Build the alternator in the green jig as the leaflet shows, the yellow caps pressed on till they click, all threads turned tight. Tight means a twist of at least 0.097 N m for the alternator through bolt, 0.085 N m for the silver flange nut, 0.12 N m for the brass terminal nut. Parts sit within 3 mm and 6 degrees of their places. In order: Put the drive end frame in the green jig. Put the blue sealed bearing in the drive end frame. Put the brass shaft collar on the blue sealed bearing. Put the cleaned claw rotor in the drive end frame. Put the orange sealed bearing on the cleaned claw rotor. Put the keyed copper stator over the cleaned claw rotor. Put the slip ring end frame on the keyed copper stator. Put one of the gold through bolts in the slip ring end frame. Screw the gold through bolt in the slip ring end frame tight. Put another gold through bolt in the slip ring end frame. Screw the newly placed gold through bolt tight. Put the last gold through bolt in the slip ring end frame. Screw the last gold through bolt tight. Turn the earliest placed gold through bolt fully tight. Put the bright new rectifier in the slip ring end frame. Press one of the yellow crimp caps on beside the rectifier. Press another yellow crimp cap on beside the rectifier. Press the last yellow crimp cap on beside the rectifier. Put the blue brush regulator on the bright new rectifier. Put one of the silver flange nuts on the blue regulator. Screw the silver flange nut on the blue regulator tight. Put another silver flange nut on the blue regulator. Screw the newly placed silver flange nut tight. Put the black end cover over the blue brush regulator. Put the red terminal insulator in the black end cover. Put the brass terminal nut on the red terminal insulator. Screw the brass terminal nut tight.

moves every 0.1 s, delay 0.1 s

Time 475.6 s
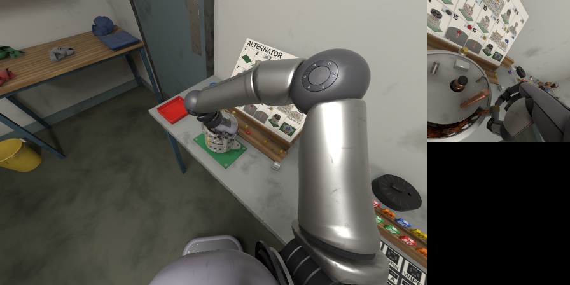C555 R516617338500600500600500508004t514526590i515548593m506537555r492534549e544535299 E494554

R500499499500428499500t500495500i500504499e539484482
R500499498500431499500
R499499498500449500500i500502500
Rt500502500i499503500m500500503r500500503
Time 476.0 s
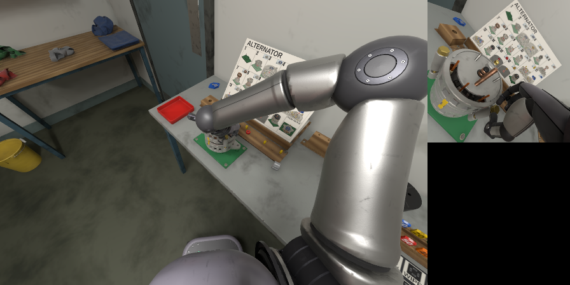C555 R517617338500600500566500575011t514520590i515552592m506537556r492534550e554530293 E494554

Rt500504500m500500505r500500504
Rm500500505r500500504
Rr500500503
Rm500500502
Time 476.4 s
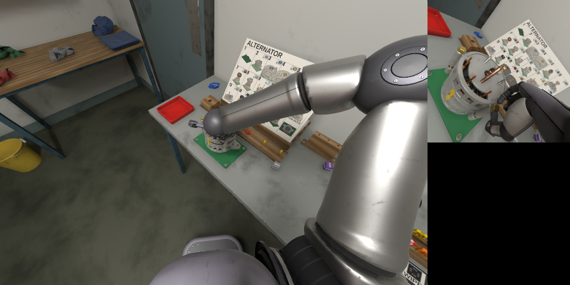C555 R516617338500600500553500585009t514524590i514555592m506536561r492534553e560529291 E494554

R500500499500497500500
R499500500500492500500r500500501
R498499500500490499500t501504500i501494499
hold
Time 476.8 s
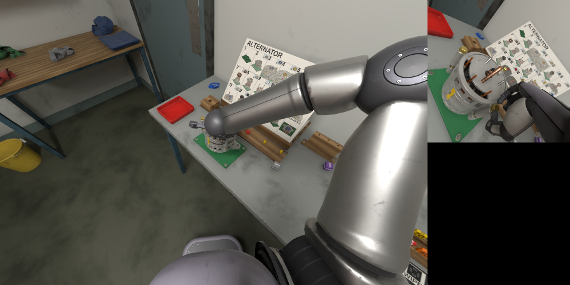C555 R516617338500600500549500587009t514524590i514555592m506536562r492534555e560529291 E494554

hold
R499500500500499500500t500498500i500495500
R499500500i500499500
Rt501503498i501496498r500500499
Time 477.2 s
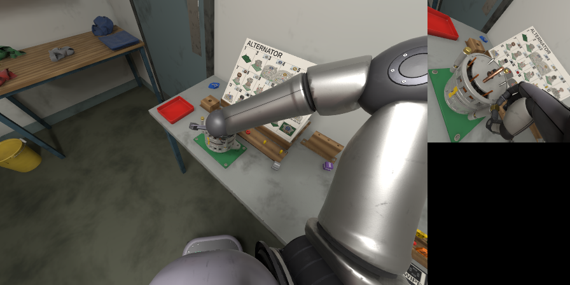C555 R516617338501600500544499590005t514525591i515549592m506536562r492534555e561528291 E494554

Rt501509496i502493495m500500498r500500497
Rt501513494i502490493m500500497
R499499499500513500500t501511495i502490494e493502505
R499499500500536500500t501512495i502488494m500500497r500500498
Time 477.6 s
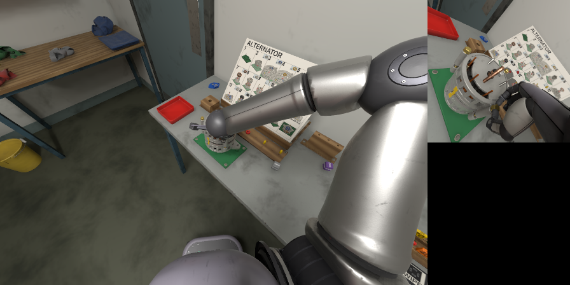C555 R516617338500600500545500589003t515527590i516548591m506536560r492534553e561528291 E494554

R499499499500559500500m500500497r500500498
R499500499500572500500t501513494r500500498e456514520
R499500499500577500500m500500497r500500498
R499500499501579500500e468525520
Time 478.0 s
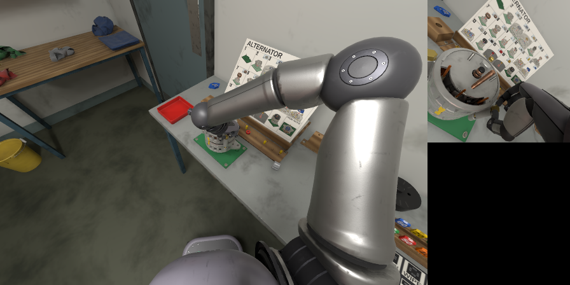C555 R517617338500600500588500548003t514526590i515548592m506536557r492534551e551530295 E494554

R498500499t501507497i501494497m500500499
R498500500500509500500t501500500i500499500m500500502r500500501
R499500501500465500500t501498500i500501500m500500502e512490493
R500500500500439500500t501497500i500503500
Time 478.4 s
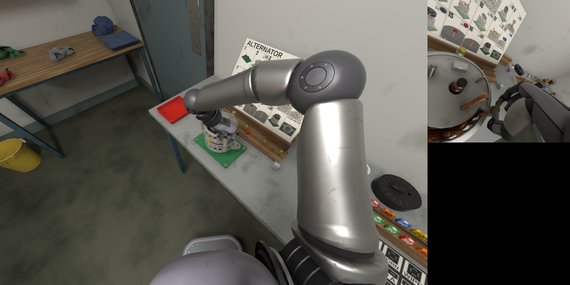C555 R516617338500600500600500501004t513526590i515548592m506536556r492534550e544536299 E494554

R500499499500430500500t500496500i500504500e534482483
R500499499500427499500t500496500
R499499498500439499500t500505500i500495500m499500506r500500505e539491484
R499499498500461499500t501505500
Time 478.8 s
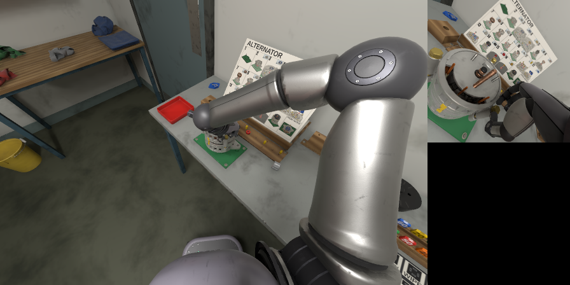C555 R517617338500600500572500570010t514522590i515552592m506536557r492534551e553530294 E494554

R498499499500482500500
Rt500499500i500498499
Rt500503498i501494496m500500499r500500499
Rt501509495i502490493m500500497r500500497
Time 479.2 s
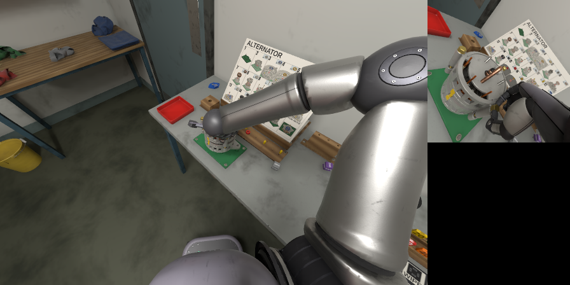C555 R516617338500600500552500585005t514525591i515548593m505536562r492534555e559529292 E494554

Rt502512494i503487492
Rm500500497
R499499499500512500500t501512494i503486492m500500497r500500498
R499499499500534500500r500500498
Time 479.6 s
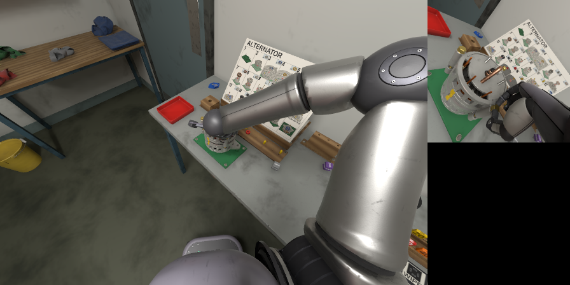C555 R516617338500600500553500585003t515526590i515547592m505536559r492534553e559529292 E494554

R499499499500555500500m500500497r500500498e464508515
R498500499500567500500t501513494r500500498
R498500499500571500500e465519519
R498500499500573500500m500500498r500500498
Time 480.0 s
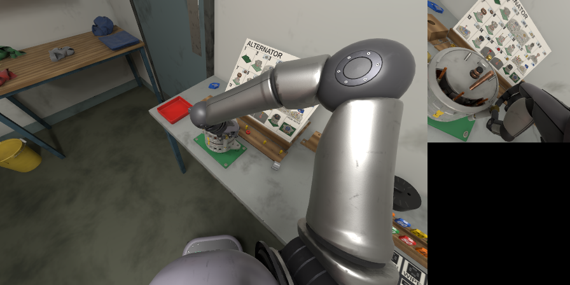C555 R517617338500600500590500543003t514526590i515547593m505536556r492534550e551531295 E494554

R498500500500549500500t501507497i501493496m500500499r500500499
R498500500500506500500t501500500i500499500m500500501r500500501e498503502
R499500501500464500500t500498500i500501500
R499499500500439500500t501496500i500502500m500500501e526483486
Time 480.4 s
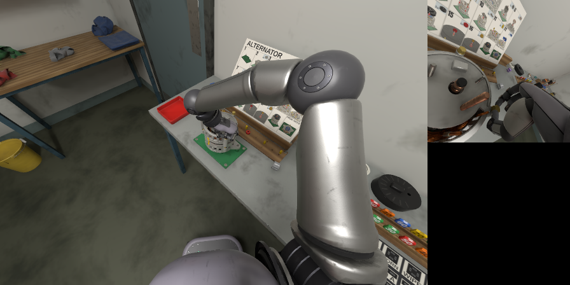C555 R516618338500600500600500501004t514526591i515548593m505536555r492534550e543536299 E494554

R500499500500430500500t500495500i500504499
R499499499500427500500t500495500i499507499m500500502r500500501e543486482
R499499499500439500500t501505500i501494499m500500507r500500505
R499499498500461499500t501505500i501494499
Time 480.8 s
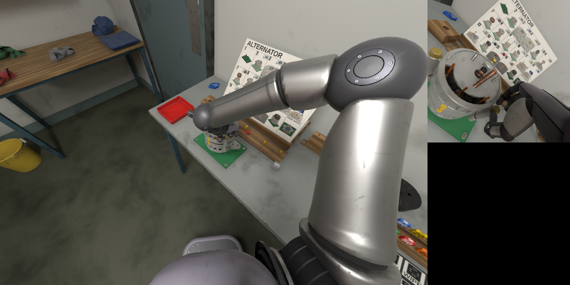C555 R516618338500600500572500570012t514520590i515553592m505536557r492534551e553530294 E494554

Ri501494500
R498500499500494500500i500499500
Rt500502498i501495497m500501499
Rt500507496i502490493m500500497r500500497
